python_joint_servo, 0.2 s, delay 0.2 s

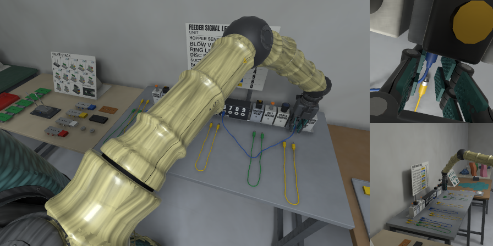R joints 106 14 -33 59 35 -55 -47, 858 -648 64, 0 1 -100, 2 -100 -1, 22. Torso joints 754. Base. Camera 114 -407 722, 64 30 -70, 37 -93 -7
arm.servo_j([1.851, 0.253, -0.578, 1.024, 0.616, -0.955, -0.821])
arm.gripper.move(0.022)
torso.move(0.754)
base.move(0.000, 0.000, 0.000)

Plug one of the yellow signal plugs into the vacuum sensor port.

arm.servo_j([1.863, 0.249, -0.580, 1.039, 0.614, -0.953, -0.823])
